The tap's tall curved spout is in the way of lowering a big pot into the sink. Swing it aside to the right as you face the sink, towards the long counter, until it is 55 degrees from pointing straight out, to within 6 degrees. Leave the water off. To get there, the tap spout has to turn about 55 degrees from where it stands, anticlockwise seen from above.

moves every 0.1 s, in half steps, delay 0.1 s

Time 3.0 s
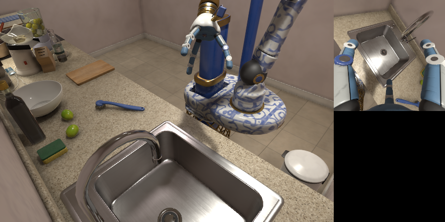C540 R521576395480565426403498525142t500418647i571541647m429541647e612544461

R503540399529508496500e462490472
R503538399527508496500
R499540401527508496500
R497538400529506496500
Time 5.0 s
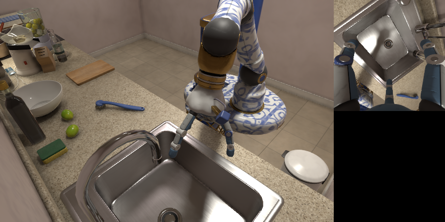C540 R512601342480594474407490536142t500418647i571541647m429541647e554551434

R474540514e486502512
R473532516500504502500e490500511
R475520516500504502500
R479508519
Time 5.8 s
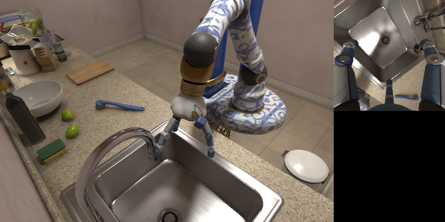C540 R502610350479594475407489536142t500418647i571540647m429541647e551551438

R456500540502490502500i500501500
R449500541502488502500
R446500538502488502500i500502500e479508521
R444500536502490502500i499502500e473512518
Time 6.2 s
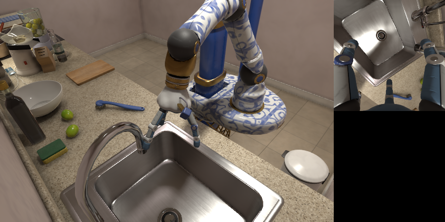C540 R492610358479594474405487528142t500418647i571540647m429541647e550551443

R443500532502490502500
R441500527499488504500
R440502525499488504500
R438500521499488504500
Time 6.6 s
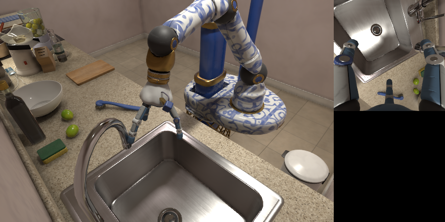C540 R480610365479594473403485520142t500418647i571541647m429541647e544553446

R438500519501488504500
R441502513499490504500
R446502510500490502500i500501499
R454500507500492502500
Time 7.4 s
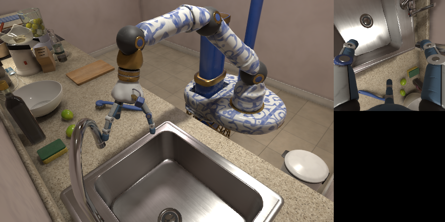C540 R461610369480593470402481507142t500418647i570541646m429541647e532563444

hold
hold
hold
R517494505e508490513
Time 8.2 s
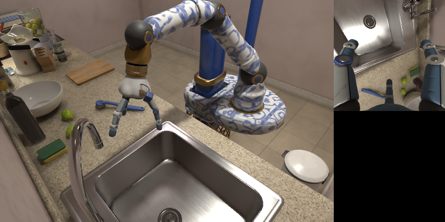C540 R469607371479593470402480506142t500418647i571542647m429541647e536559448

R582470521
R572474517
R561478513
R547482511
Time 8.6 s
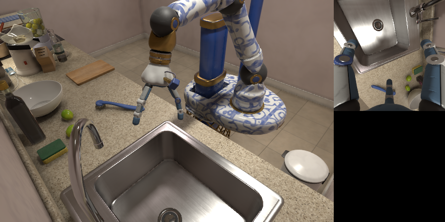C540 R485601375479593470402480506142t500418647i571541647m429541647e551549453

R533486507
R517492505
R506498501
hold
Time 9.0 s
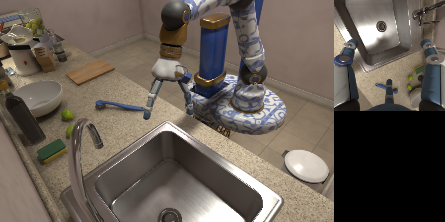C540 R491599376479593470402480506142t500418647i571541647m429541647e559545454

hold
hold
hold
hold
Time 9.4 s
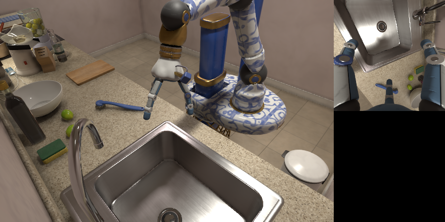C540 R491599376480593470402481506142t500418647i571541647m429541647e559545454

hold
hold
hold
hold
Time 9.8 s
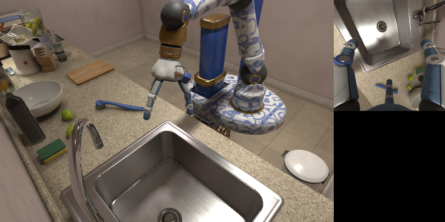C540 R491599376480593470402481506142t500418647i571541647m429541647e559545454

hold
hold
hold
hold
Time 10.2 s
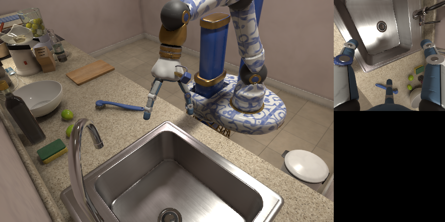C540 R491599376480593470402481506142t500418647i571541647m429541647e559545454

hold
hold
hold
hold
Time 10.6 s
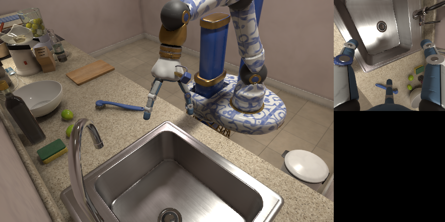C540 R491599376480593470402481506142t500418647i571541647m429541647e559545454

done
